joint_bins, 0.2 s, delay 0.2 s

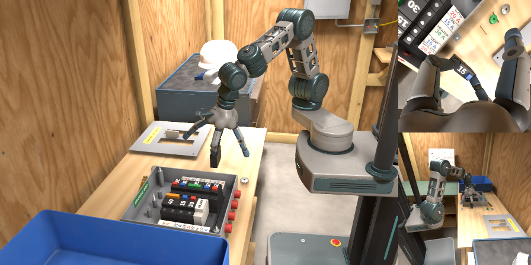R joints 65 -112 17 104 17 49 129, 461 101 127, 24 -2 -97, -9 -100 0, 38, tips 0 -28 156, 109 0 150, 0 29 157, -110 0 150. Torso joints 564. Base. Camera 330 1069 704, 17 -87 -47, -99 -16 -6

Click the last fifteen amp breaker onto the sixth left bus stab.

104 129 144 99 147 144 132 36 128 128 128 125 128 130 128 128 128 124 128 126 128 128 128 128
